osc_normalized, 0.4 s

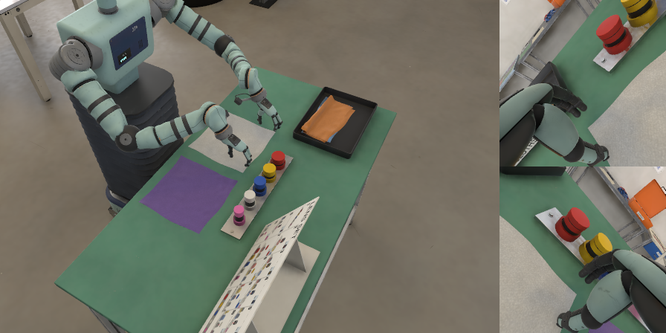R 606 -89 43, 0 0 -100, 100 -4 0, 56, tips 12 5 104, 18 73 105, 3 74 105. L 614 118 42, -1 0 -100, -100 3 1, 55, tips 13 -5 104, 18 -73 105, 3 -73 105. Base. Camera 1101 -897 1103, -32 57 -76, 87 49 0

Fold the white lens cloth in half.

[0.000, -0.005, -0.138, 0.000, 0.000, 0.000, -0.39, 0.000, 0.000, 0.000, 0.000, 0.000, 0.000, 0.000, 0.000, 0.000, 0.001, -0.003, -0.140, 0.000, 0.000, 0.000, -0.37, 0.000, 0.000, 0.000, 0.000, 0.000, 0.000, 0.000, 0.000, 0.000, 0.000, 0.000, 0.000]
